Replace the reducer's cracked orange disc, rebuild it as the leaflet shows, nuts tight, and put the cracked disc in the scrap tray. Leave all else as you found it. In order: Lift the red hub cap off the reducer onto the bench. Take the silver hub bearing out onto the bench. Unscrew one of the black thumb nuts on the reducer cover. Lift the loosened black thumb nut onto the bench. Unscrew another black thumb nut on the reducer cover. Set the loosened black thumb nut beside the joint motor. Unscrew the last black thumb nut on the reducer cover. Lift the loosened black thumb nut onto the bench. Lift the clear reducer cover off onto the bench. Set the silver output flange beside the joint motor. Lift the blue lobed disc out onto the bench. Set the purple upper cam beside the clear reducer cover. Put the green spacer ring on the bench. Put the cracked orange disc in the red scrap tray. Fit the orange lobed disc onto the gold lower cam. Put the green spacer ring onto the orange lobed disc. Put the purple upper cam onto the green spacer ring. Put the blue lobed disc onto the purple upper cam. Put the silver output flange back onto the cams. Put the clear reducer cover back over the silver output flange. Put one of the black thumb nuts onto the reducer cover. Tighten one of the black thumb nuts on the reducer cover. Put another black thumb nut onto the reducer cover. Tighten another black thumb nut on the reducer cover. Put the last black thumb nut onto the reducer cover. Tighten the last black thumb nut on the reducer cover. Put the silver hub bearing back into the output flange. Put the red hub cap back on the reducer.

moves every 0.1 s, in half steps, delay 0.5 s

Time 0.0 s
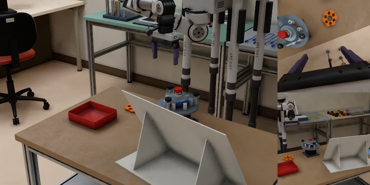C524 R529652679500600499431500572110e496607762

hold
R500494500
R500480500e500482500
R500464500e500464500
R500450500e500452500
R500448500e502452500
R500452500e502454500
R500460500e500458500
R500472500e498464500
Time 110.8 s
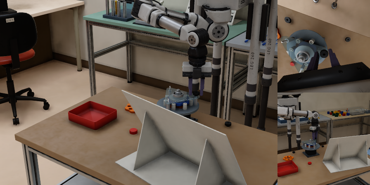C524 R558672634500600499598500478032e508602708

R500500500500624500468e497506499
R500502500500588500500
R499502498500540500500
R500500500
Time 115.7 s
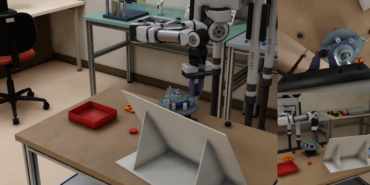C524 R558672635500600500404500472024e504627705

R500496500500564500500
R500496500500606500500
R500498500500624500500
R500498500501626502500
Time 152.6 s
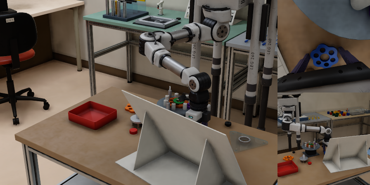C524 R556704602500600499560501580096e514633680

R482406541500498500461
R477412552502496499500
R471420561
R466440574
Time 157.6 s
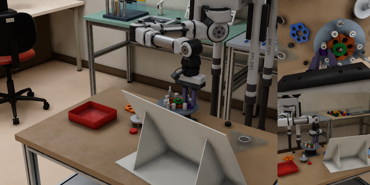C524 R551681629500600499420500560023e504628705

R503470498
R503464498
R503470498
R502482499
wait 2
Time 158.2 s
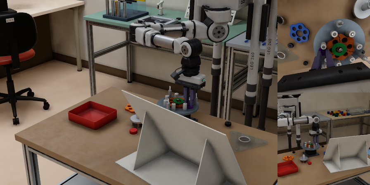C524 R551680629500600499420500560014e504627706

hold
R502474499500498500500e501496497
R507450495500496500500
R529452485500492500500
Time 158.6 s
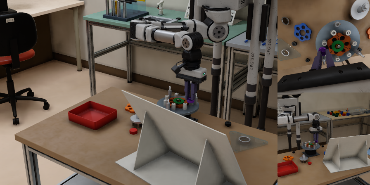C524 R552674629500600499420500560014e504624705

R551476475500486500500
R561516468500484500500
R559550469500482500500
R557580473500480500500
R557592473500478500500
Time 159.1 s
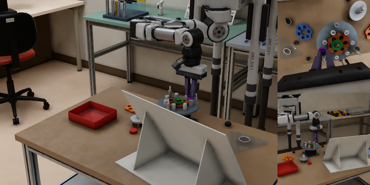C524 R552669628500600499420500559014e504623704

R558600472500478500500
R556598472499478498500
R549584476499482498500
R538568481497486499500
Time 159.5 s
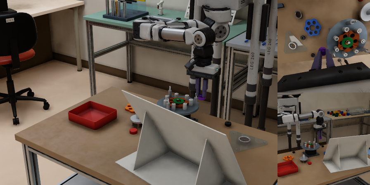C524 R563670623500600500414500551014e508622693

R522548490498492501500
R508532497500496500500
R500516500
hold
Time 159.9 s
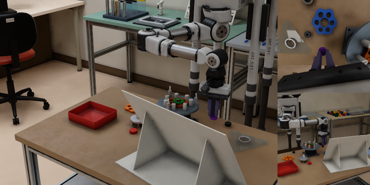C524 R574690617500600500407500537014e513631682

R500500500
hold
R500500500500500500514
hold
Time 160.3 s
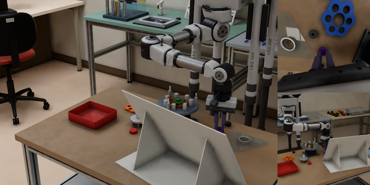C524 R580701614499600499405500530014e516637677

hold
hold
hold
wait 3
R500476500500510500500
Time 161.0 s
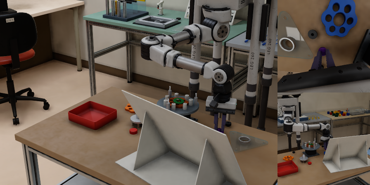C524 R580702614500600499405500530023e516637678

R500450500500520500500e497482502
R500422500500538500500e497474502
R498408501500556500500e499460498
R491400504500570500500
R479402512500578500525
R457412522500588500500
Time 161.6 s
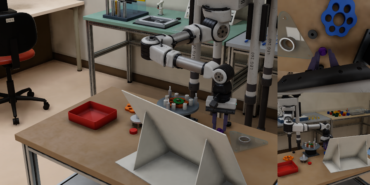C524 R580700614500600500405500532028e516636678

R438432533500596500500
R420456543502598499500
R412474548502594499500
R407484552502588499500e465496594
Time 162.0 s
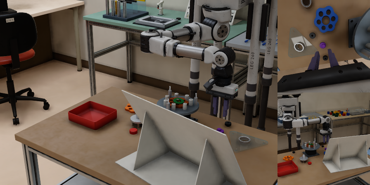C524 R579683615500600499423500563028e515629678

R409488551500584500500
R415492546500578500500
R426494541501568502500
R450502530501546502500
